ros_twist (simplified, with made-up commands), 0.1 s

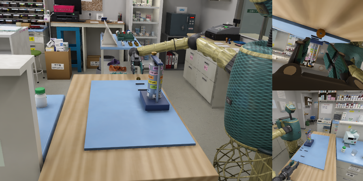R 629 -624 70, -13 93 -34, -99 -13 0, 52. Base. Camera 706 1055 581, -4 -93 -37, -100 3 4

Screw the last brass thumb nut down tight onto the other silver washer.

twist: {linear: {x: 0.002, y: 0.012, z: -0.009}, angular: {x: 0.00, y: 0.00, z: 0.00}}
gripper: {position: 0.052}
cmd_vel: {linear: {x: 0.000, y: 0.000}, angular: {z: 0.00}}
